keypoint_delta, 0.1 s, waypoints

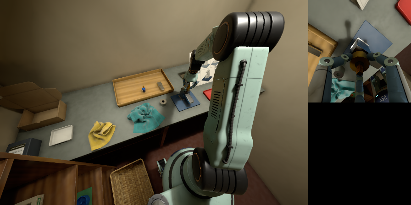R 251 589 538, 0 100 0, 45 0 -89, 41, tips 0 -28 146, 24 15 146, -25 14 147. Base. Head -18 56. Camera 1544, 0 83 56, 100 0 0

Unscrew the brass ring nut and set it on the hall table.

R499500500496499481504499521t500515494i481488491m521488490 B500500500 E503500
